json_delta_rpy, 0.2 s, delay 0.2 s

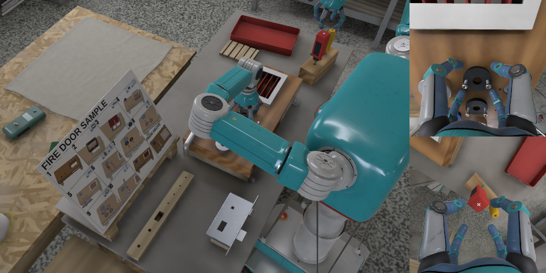R 349 -406 283, -1 1 -100, -5 -100 -1, 61, tips 0 -37 123, 38 0 123, 0 38 123, -37 0 123. L 405 34 126, 0 0 -100, -59 -81 0, 67, tips 0 38 123, 42 0 123, 0 -43 123, -42 0 123. Base. Camera -56 842 1229, 37 -47 -80, -79 -62 -1

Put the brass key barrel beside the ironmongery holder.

{"left": {"position": {"x": -13.8, "y": 14.9, "z": 22.8}, "grip": 0.51, "index": {"index_x": -2.3, "index_y": 0.0, "index_z": 0.0}, "middle": {"middle_x": 0.0, "middle_y": 2.3, "middle_z": 0.0}, "ring": {"ring_x": 1.8, "ring_y": 0.0, "ring_z": 0.0}}}
